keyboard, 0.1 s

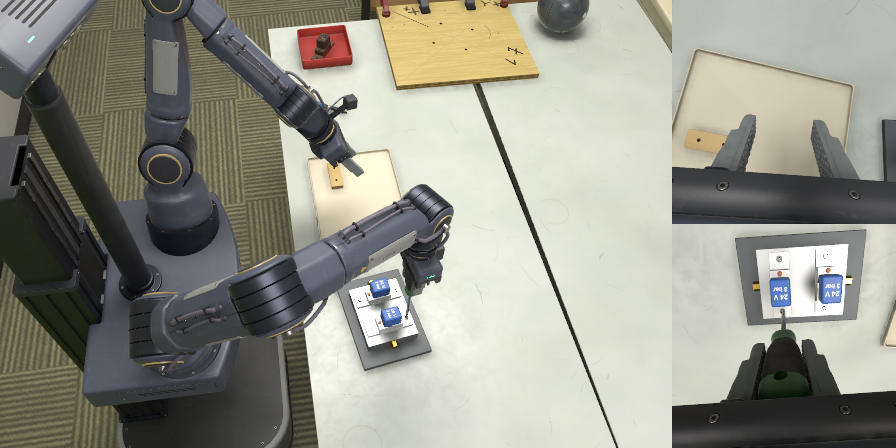R 142 1019 591, 0 100 0, -31 0 95, 32. L 37 1054 922, 54 84 8, 26 -8 -96, 51. Base. Camera 1220, 0 82 58, 100 0 0

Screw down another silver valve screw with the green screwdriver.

R> q11 x31
